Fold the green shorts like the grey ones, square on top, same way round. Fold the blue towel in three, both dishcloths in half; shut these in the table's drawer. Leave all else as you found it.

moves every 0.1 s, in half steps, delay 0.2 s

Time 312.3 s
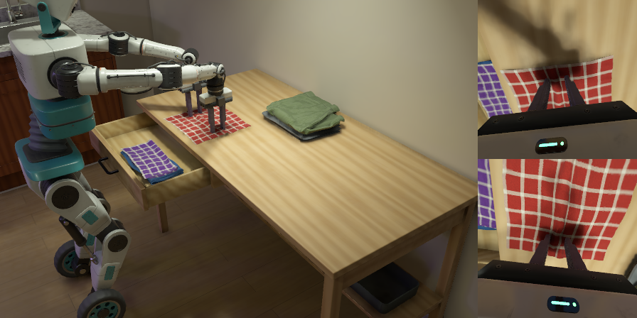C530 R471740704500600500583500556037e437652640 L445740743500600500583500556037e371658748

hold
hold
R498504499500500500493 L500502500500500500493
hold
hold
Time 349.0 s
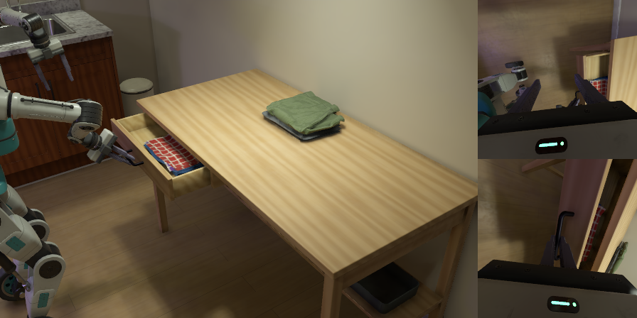C530 R383763687559571538559429539011e374671609 L310692725514598510583483553090e241631764

R556498533
R556498533
R554498532e494500517
R554498532e492498521
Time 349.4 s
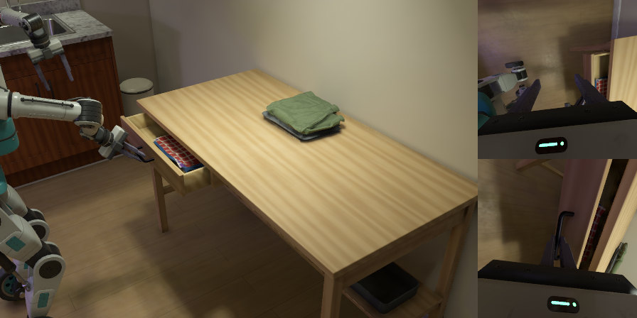C530 R393763693559571538559429539011e374670611 L310693725514598509583483553090e241631764

R554498532e492500521
R555498531e491506518
R555498531e489506524
R555498531
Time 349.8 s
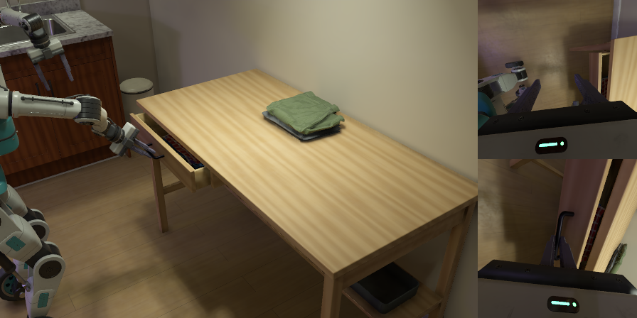C530 R402763699559571538559429539011e372669615 L310693725514598510583483553090e241631764

R544498525
R532498516
R527498514
R529498515
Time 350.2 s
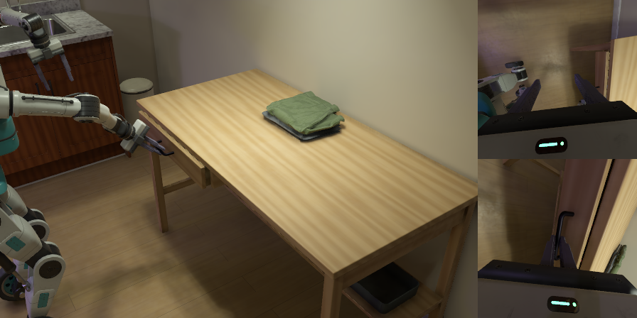C530 R411763705559571538559429539011e370670619 L310693725514598509583483553090e241631764

R529498515
R528498512
R524498511
R520498509
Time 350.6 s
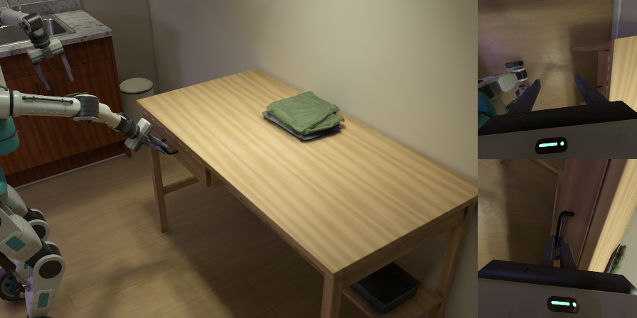C530 R415763707559571538559429539011e368671621 L310693725514599509583483553090e241631764

R517498506
R515498505
R515498505
R517498506
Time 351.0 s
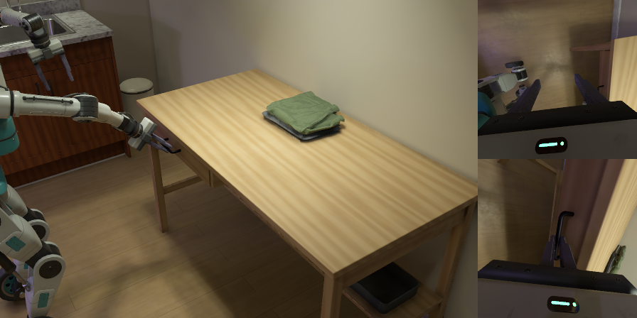C530 R418763709560570539559429539011e367671623 L310693725514599509583483553090e241631764

hold
hold
R519500507
R521500508
R523500508
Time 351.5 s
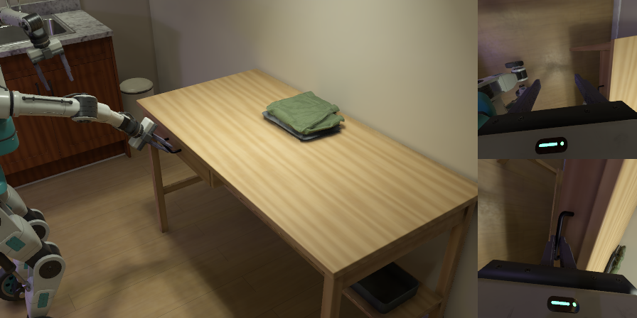C530 R418763709559571539559429539011e367672623 L310693725514598509583483553090e241631764

R524500511
hold
hold
R515500505
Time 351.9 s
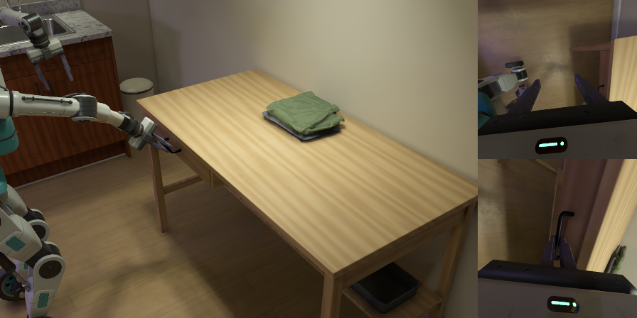C530 R418763709559571538559429539011e367672623 L310692724515598510583483553090e241631764

R508500501503502497518
R506498502
R506498502
hold
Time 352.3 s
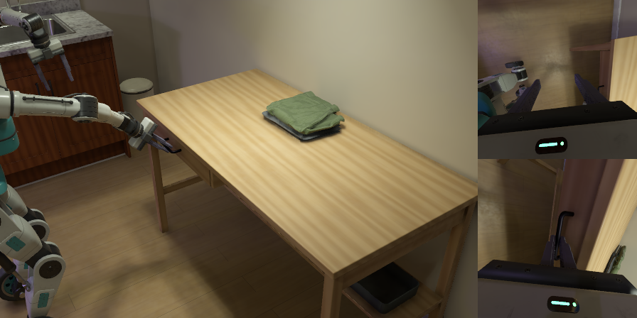C530 R418763709560570539559429539011e367672623 L310693725514599509583483553090e241631764

hold
R500502500
R499498497
R488488491
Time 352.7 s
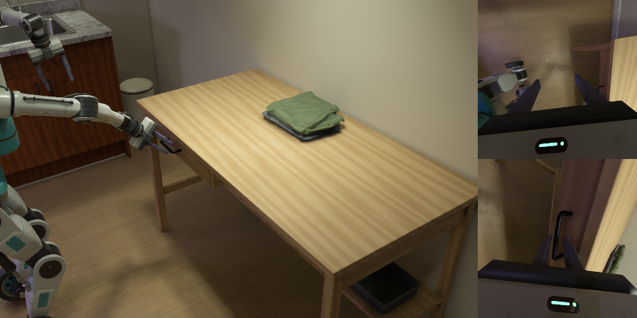C530 R419762710560570539559428538029e367672623 L310693725514599509583483553090e241631764

R478474485
R470468483500500500503e522466480
R471468481500500500515
R472468473499500502500
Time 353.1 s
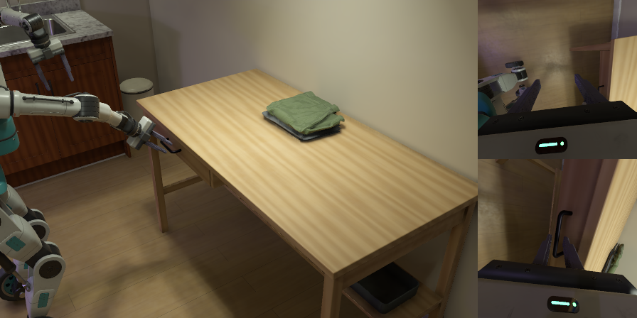C530 R416760708560570539559428538029e369670620 L310693725514599509583483553090e241631764

R471466464496500505518
R470466459496500505500
R470466459496500505512
R470466459495500507500
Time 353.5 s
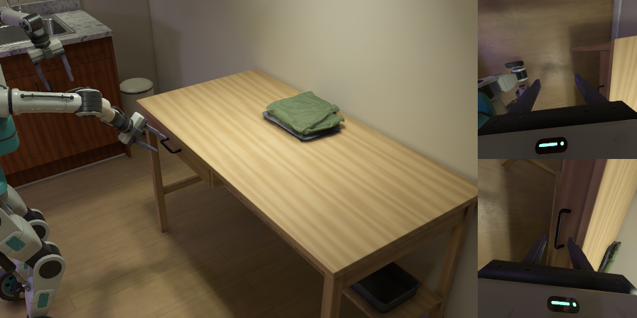C530 R410752702559571538559429538058e374662614 L310693725514599509583483553090e241631764

R473464458495500507504e515462465
R476458449495500507500e515454459
R481452440495500509504
R485450437494502511500
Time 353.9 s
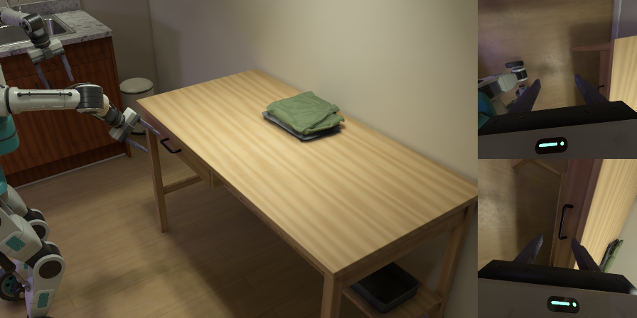C530 R403744693556574536562433540074e378654606 L310693725514599509583483553090e241631764

R485448437494502511504
R485448435492500510500
R485450435492500510504
R485450435492500510500
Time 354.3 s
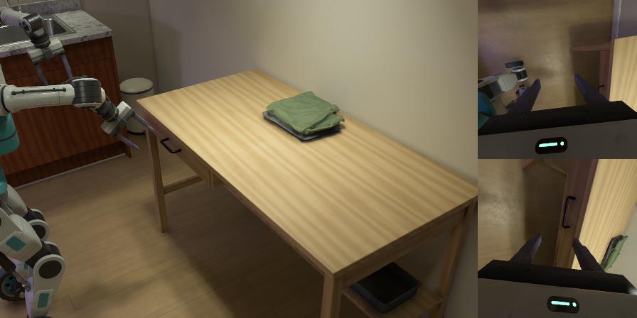C530 R399732677551580533567440543082e381641589 L310693725514599509583483553090e241631764

R485448437494500511504e490454435
R485448437494500511500
R486452440493500508500 L500500500
R490472462496500505500
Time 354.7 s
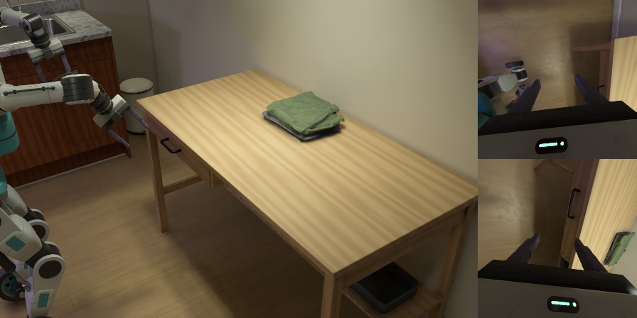C530 R396722665545584530571446545090e380634578 L310693725514599509583483553090e241631764

R498492489
hold
hold
hold
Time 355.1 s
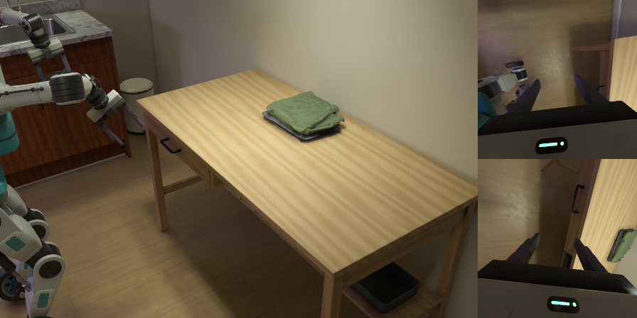C530 R394715657542587527573450547090e378630569 L310693725514599509583483553090e241631764

hold
R503500499
hold
hold
hold
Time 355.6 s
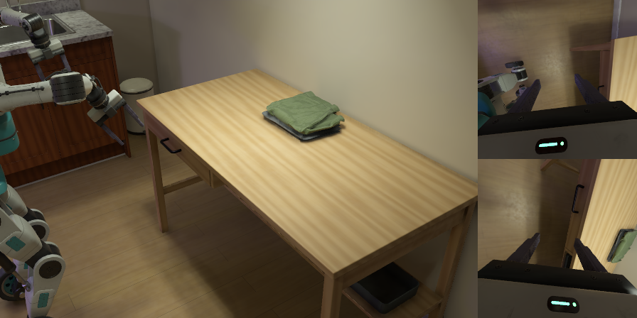C530 R394715657542587527573450547090e378630569 L310693725514599509583483553090e241631764

hold
hold
hold
hold
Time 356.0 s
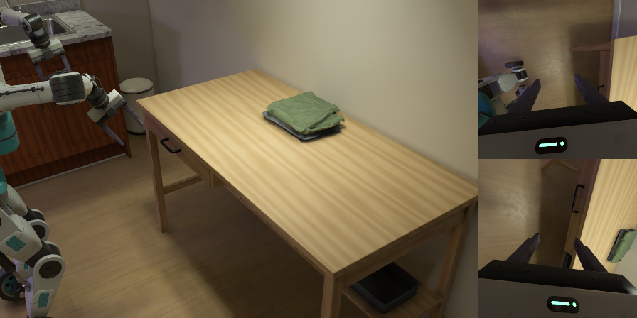C530 R394715657542587527573450547090e378630569 L310693725514599509583483553090e241631764

hold
hold
hold
hold
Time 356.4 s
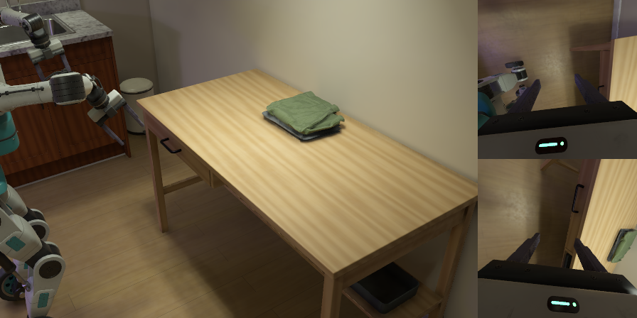C530 R394715657542587527573450547090e378630569 L310693725514599509583483553090e241631764

done
